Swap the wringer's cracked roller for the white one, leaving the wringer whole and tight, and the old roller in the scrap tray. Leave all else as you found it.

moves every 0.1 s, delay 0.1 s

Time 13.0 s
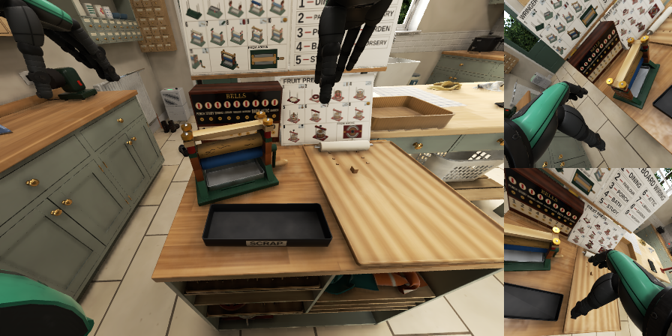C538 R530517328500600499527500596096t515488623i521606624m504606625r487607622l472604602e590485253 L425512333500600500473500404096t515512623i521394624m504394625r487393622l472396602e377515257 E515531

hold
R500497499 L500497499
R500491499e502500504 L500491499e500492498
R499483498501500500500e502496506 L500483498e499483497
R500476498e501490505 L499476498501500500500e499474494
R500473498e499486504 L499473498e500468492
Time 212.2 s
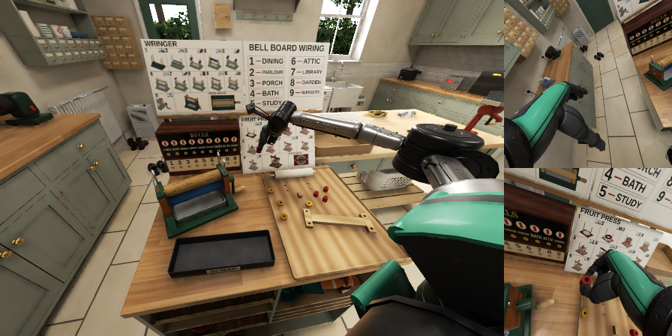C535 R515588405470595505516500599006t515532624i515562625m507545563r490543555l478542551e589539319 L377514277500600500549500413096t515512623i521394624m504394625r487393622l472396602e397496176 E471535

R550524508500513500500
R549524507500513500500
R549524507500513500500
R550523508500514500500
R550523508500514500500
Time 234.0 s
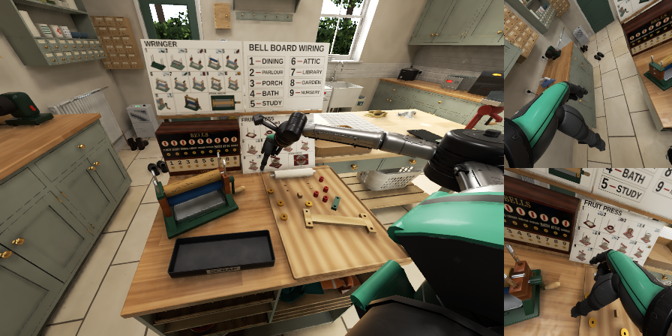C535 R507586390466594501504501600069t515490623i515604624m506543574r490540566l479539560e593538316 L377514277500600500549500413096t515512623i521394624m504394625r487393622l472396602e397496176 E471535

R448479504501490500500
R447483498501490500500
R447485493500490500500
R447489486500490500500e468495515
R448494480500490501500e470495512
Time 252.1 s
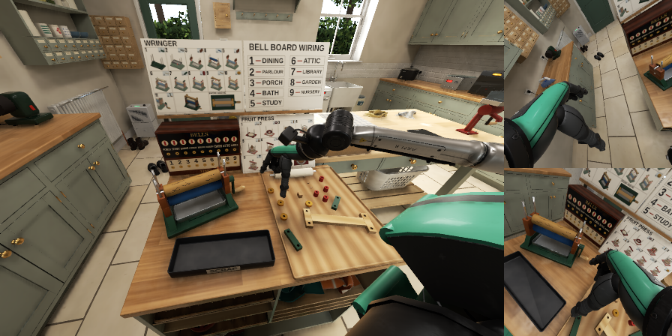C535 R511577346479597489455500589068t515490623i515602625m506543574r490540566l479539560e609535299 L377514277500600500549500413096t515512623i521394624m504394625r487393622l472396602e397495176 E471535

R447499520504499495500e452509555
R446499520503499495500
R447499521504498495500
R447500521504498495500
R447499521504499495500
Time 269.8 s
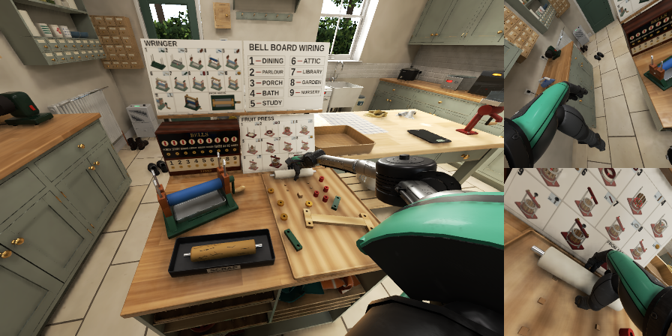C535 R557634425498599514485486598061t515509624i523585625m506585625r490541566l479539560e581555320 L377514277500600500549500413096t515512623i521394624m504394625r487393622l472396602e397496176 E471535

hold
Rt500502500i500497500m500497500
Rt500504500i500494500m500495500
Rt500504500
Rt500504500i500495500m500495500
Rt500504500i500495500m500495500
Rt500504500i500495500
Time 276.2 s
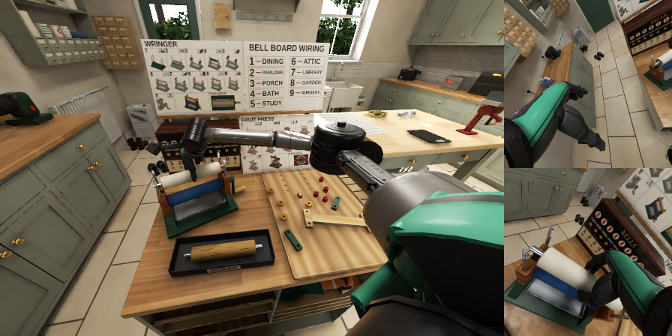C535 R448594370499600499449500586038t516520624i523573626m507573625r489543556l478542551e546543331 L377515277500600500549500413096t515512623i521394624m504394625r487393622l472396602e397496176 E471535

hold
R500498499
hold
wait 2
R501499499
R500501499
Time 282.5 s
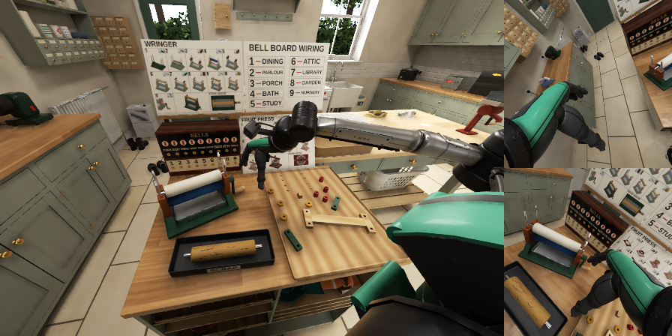C535 R507575347479597491455499589096t515490624i523604625m507605626r490541566l479539559e608535300 L377514277500600500549500413096t515512623i521394624m504394625r487393622l472396602e396496176 E471535

R553500480497501504500e534492433
R553500480497502505500e526496429
R549500481497502505500
R543500484497501504500
R533503488497500503500
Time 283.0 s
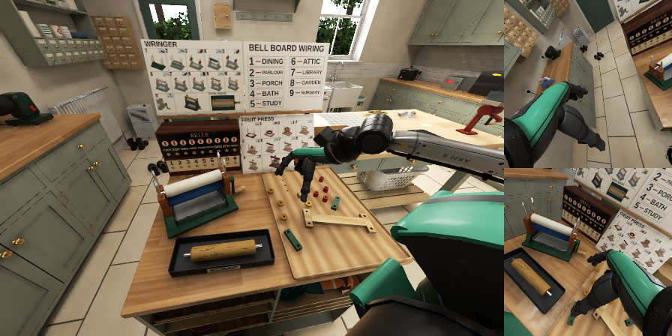C535 R531575338471595488458499591096t515490624i523604625m507605626r490541566l479539559e620532271 L377514277500600500549500413096t515512623i521394624m504394625r487393622l472396602e396496176 E471535

R523506492498500502500
R513515496
R506527499e500500495
R502540500e500500503
R500548500e500499509
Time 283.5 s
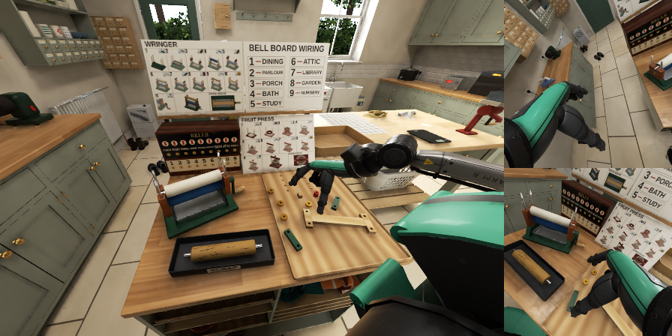C535 R539586335469594486458500591096t515490624i523604625m507605626r490541566l479539559e621532257 L377515277500600500549500413096t515512623i521394624m504394625r487393622l472396602e397496176 E471535

R500553500
R500555500
R500556500
R500554500e498509525
R500547500e497514522
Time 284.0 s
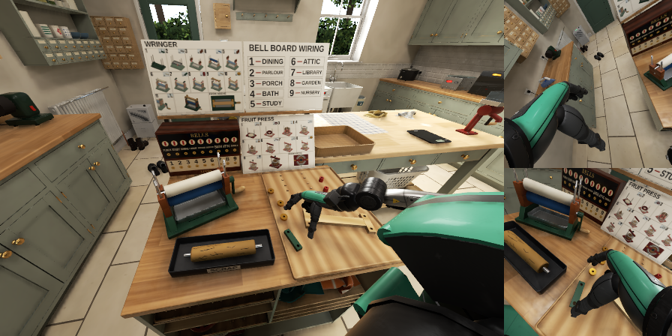C535 R539615335469594485458500591096t515490624i523604625m507605626r490541566l479539559e621533268 L377515277500600500549500413096t515512623i521394624m504394625r487393622l472396602e397496176 E471535

R500538500e497514518
R501523500
R500508500
hold
R500499500
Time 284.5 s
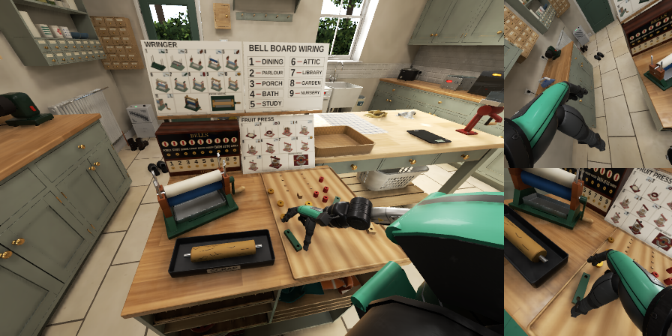C535 R539626335469594486458500591096t515490624i523604625m507605626r490541566l479539559e620537273 L377515277500600500549500413096t515512623i521394624m504394625r487393622l472396602e396496176 E471535

hold
Rm499495500
Rt500499500i497501500m498474495
Rt500498499i494502499m498449477
Ri493502499m500449458
Ri495501499m502467456
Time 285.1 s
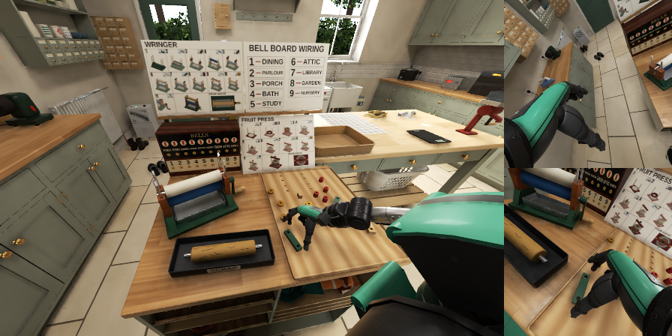C535 R539626335470594486458500591087t515489623i520605625m504577620r490541566l479539559e620537273 L377515277500600500549500413096t515512623i521394624m504394625r487393622l472396602e396496176 E471535

Rm502488471
hold
Rm500499496
hold
hold
hold
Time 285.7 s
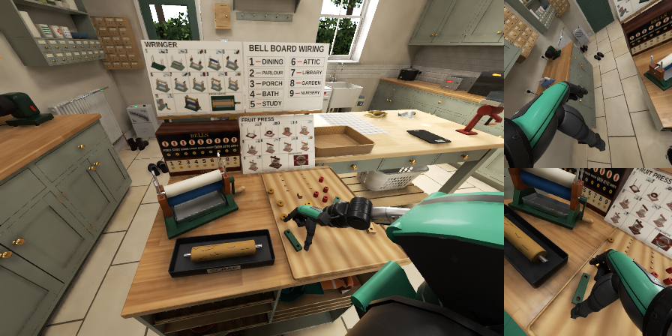C535 R540626335470594486458500591070t515488623i516602625m506544575r490541566l479539559e620537273 L377515277500600500549500413096t515512623i521394624m504394625r487393622l472396602e396496176 E471535

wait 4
R500505500t500502501i500501500
R500510501499500501500i500502500
R501513501
R501513501
R500512500
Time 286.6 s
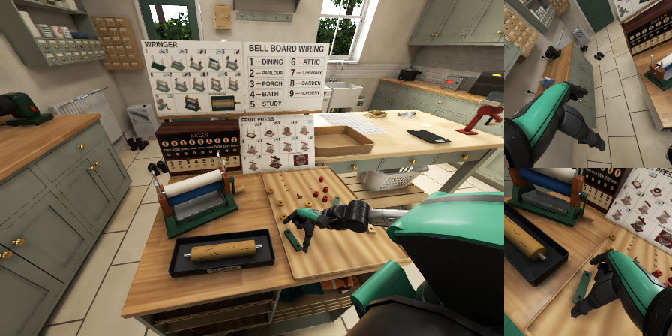C535 R540631335469594485458501591069t515490624i516603625m506544575r490541566l479539559e619538275 L377515277500600500549500413096t515512623i521394624m504394625r487393622l472396602e396496176 E471535

R500512500
R500512500
R500511500
R500507500
hold
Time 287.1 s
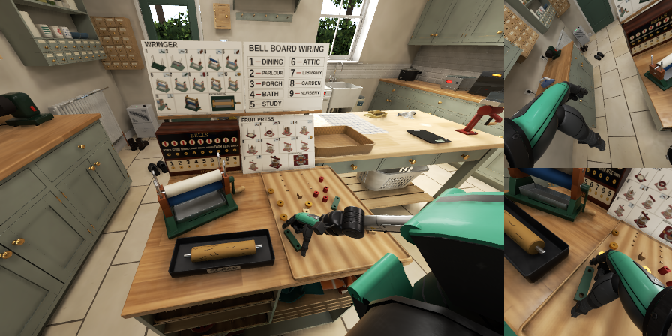C535 R540637335469594485458500591068t515490624i516602625m506544575r490541566l479539559e618541279 L377515277500600500549500413096t515512623i521394624m504394625r487393622l472396602e396496176 E471535

hold
hold
Rt500507501i500495501
hold
hold
Rt499504500i499503499
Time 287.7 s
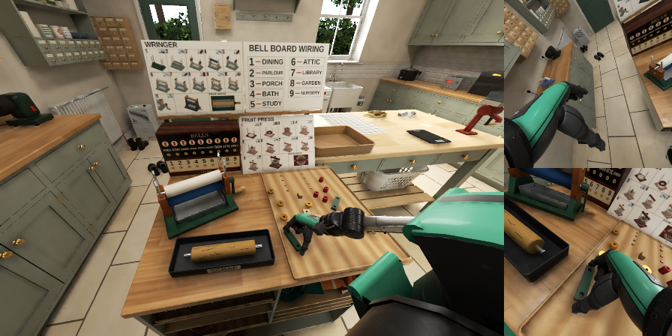C535 R540637335469594485458500591058t515497625i516594627m506544575r490541566l479539559e618541279 L377515277500600500549500413096t515512623i521394624m504394625r487393622l472396602e396496176 E471535

Ri499508498
Rt500503500
Rt500503500
Rt500501500
Rt500504501i500494502m500500499r500500499
Rt500512501i500486503m500500497r500500497l500501498
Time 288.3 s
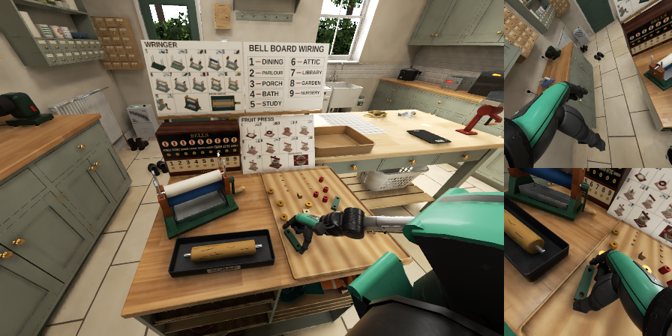C535 R540637335469594485458501591058t515500625i515602625m506544574r490541566l479539559e618541279 L377515277500600500549500413096t515512623i521394624m504394625r487393622l472396602e396496176 E471535

Rt501521500i501477503l501500497
Rt501521499i501480502m500500497r500500497l501501497
Rt501522499i501480502m500500497r500500497l501501498
Rt501522499i501480501m500500497l501501498
Rm500500497r500500497l500500498
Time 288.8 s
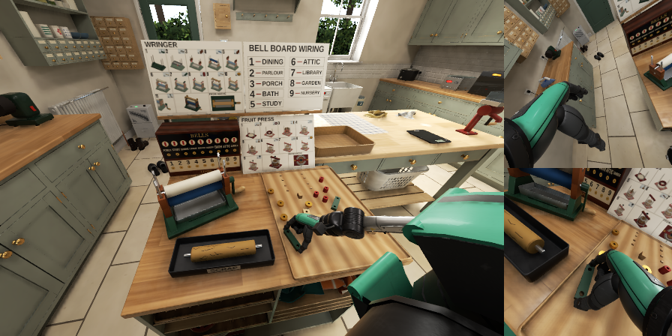C535 R540637335469594485458501591050t515504625i515594627m506544570r490541562l479540556e618541279 L377515277500600500549500413096t515512623i521394624m504394625r487393622l472396602e396496176 E471535

Rm500500497l500500498
hold
Rm500500497r500501497l500501498
hold
R500492500m500500497l500501498
R500478500
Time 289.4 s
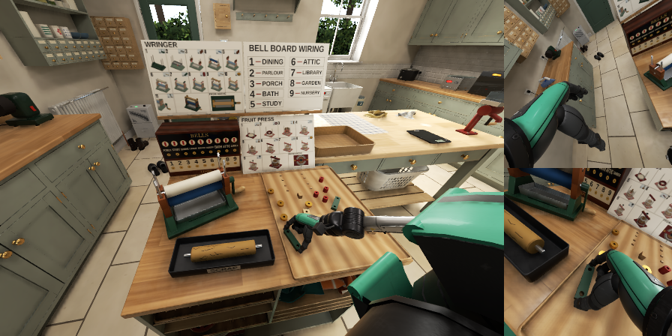C535 R540636335469594485458501591050t515504625i515593627m506544565r490541557l478541552e618540278 L377515277500600500549500413096t515512623i521394624m504394625r487393622l472396602e396496176 E471535

R500463500m500501498r500501499e505483483 Le500501500
R500452500e505480478
R500447499e504482475
R500445499
R500445500
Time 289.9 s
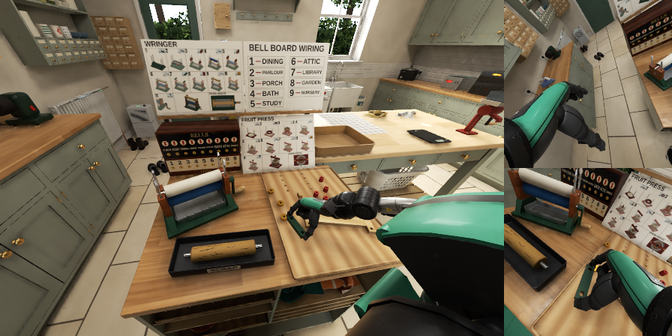C535 R540612335469594485458500591050t515504625i515593627m506545563r490542557l478542551e621531267 L377514277500600500549500413096t515512623i521394624m504394625r487393622l472396602e396496176 E471535

R500445500
R500446500e501500478
R500446500
R500451500
R500460501
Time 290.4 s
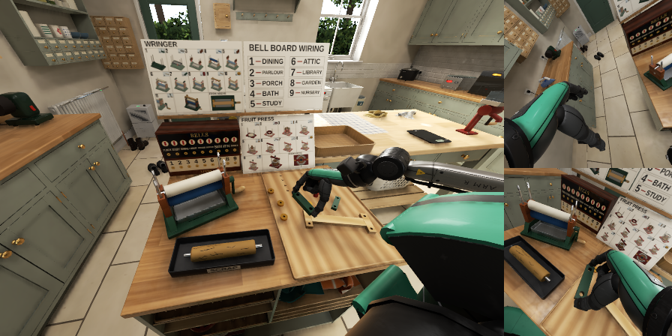C535 R540586335469594485458500591050t515504625i515593627m506545563r490542557l478542551e621529257 L377515277500600500549500413096t515512623i521394624m504394625r487393622l472396602e396496176 E471535

R496471502
R490483503
R480491505500499500500
R470497507
R460499510e495504547
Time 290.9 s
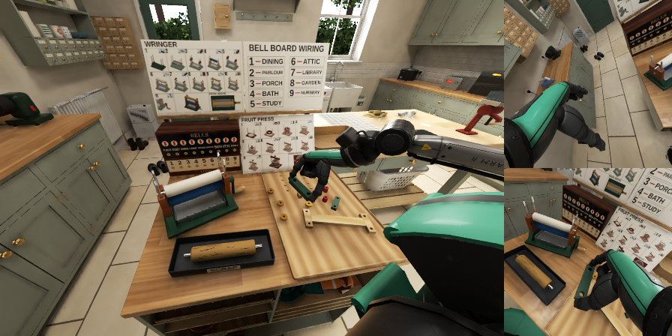C535 R532575337469594485457501590050t515504625i515593627m506545563r490542557l478542551e621529265 L377514277500600500549500413096t515512623i521394624m504394625r487393622l472396602e396496176 E471535

R452499511500499501500e490508556
R447498512
R446499512501499500500
R446500511501499500500
R446499511501498500500
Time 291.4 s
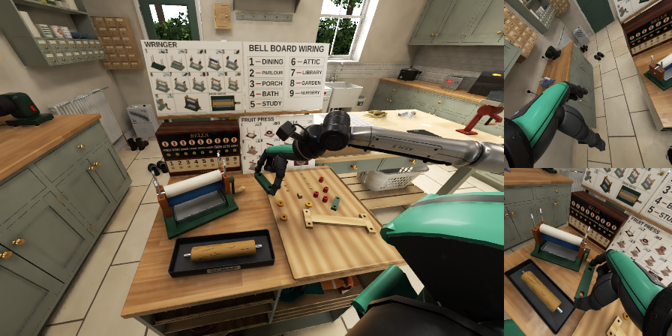C535 R505575343469594484455500589050t515504625i515593627m506545563r490542557l478542551e611534296 L377515277500600500549500413096t515512623i521394624m504394625r487393622l472396602e396496176 E471535

R446499511t502522499i500481501r500501499
R446498512500499501500
R447498512500499501500
R447499512
R447499512501499500500
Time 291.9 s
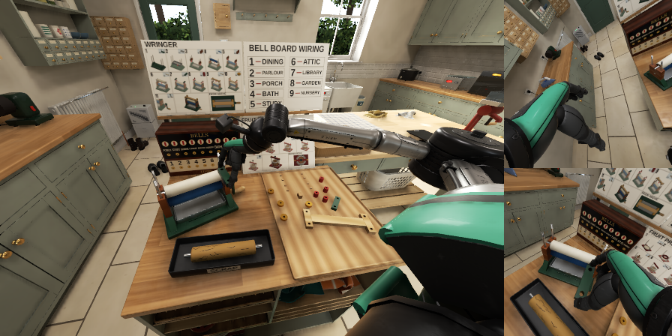C535 R477575349469594483453501588050t515504625i514594627m506545563r490543556l478542551e587540320 L377515277500600500549500413096t515512623i521394624m504394625r487393622l472396602e396496176 E471535

R446499512501498500500e449503526
R446499512e450500521
R447499513501499501500
R448499512
R449499512501499500500
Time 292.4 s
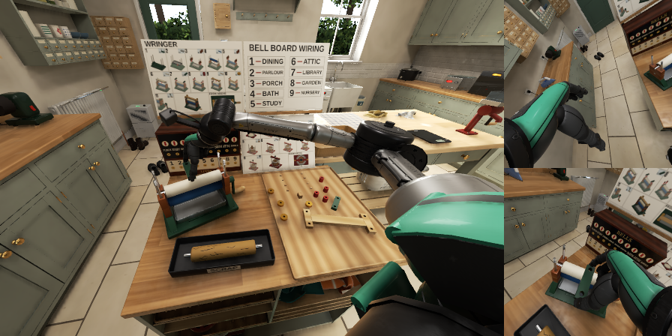C535 R451575355470594482450501587050t515504625i514594627m506545563r490543556l478542551e565541329 L377515277500600500549500413096t515512623i521394624m504394625r487393622l472396602e397496176 E471535

R453499511501499500500
R461499510
R471500508
R482502505501499501500
R491503503
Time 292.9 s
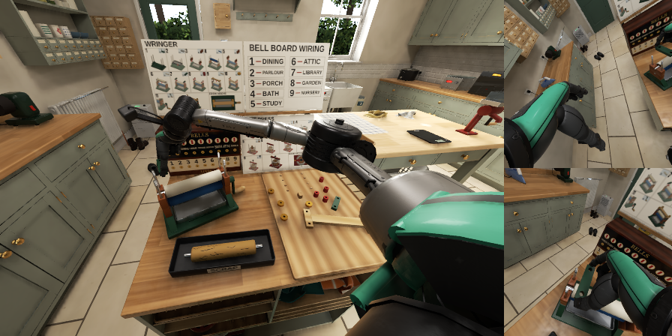C535 R430575359471594482449501586050t515504625i514594627m506545563r490543556l478542551e542541331 L377515277500600500549500413096t515512623i521394624m504394625r487393622l472396602e397496176 E471535

hold
R500499501
hold
R500499500t500522499
hold
hold
